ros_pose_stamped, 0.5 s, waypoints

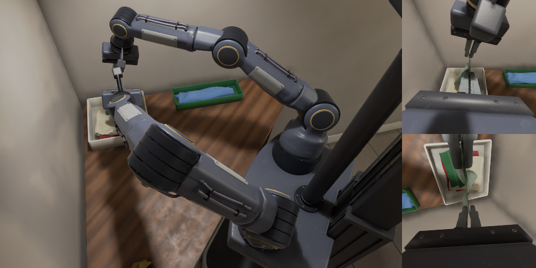R 720 -33 226, 32 2 -95, 69 68 25, 7. L 644 40 238, 66 -59 -46, -71 -69 -12, 2. Base. Camera 98 520 889, 28 -55 -78, -87 -50 4
right_pose: {position: {x: 0.7201, y: -0.0326, z: 0.2256}, orientation: {x: 0.395, y: 0.904, z: 0.077, w: 0.145}}
right_gripper: {position: 0.0065}
left_pose: {position: {x: 0.6439, y: 0.0405, z: 0.2378}, orientation: {x: 0.776, y: -0.361, z: 0.494, w: 0.153}}
left_gripper: {position: 0.0024}
base: {forward: 0.0000, left: 0.0000, turn_left: 0.000}

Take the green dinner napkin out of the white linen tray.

right_pose: {position: {x: 0.7195, y: -0.0314, z: 0.2220}, orientation: {x: 0.395, y: 0.904, z: 0.077, w: 0.146}}
right_gripper: {position: 0.0036}
left_pose: {position: {x: 0.6438, y: 0.0405, z: 0.2379}, orientation: {x: 0.776, y: -0.361, z: 0.494, w: 0.153}}
left_gripper: {position: 0.0036}
